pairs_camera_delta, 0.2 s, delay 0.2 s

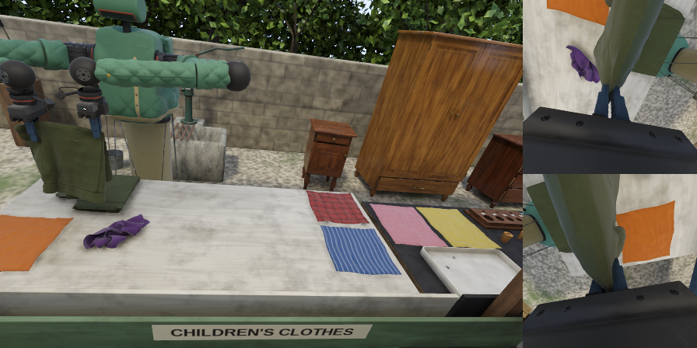R -787 -129 930, -12 87 48, 9 49 -86, 10. L -581 -143 944, -13 86 49, -9 -50 86, 6. Base. Camera 1565, 12 -87 -48

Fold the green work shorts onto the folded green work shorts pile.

R: position x=+2 y=+0 z=+0 rotation rx=+0.1 ry=+0.1 rz=-0.1 grip=-3 | L: position x=+3 y=+1 z=+0 rotation rx=+0.0 ry=-0.2 rz=-0.1 grip=+1 | base forward=-1 left=-5 turn_left=+0.0
